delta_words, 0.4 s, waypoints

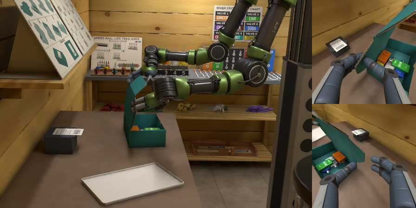R -92 422 1874, -60 48 -64, -78 -19 59, 32, tips 0 -25 145, 12 24 147, -12 24 147. L -64 439 1526, -69 48 54, 69 19 70, 2, tips 0 7 144, 12 -7 146, -12 -16 146. Base. Camera 1422, 1 27 96, 100 -3 0

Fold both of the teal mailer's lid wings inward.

R left 5 down 3 near 9 ccw 1 close 1t500500500i500499500m500500500 L right 0 tipaway 0 close 2t500496498i500508496m500502499 B500500500
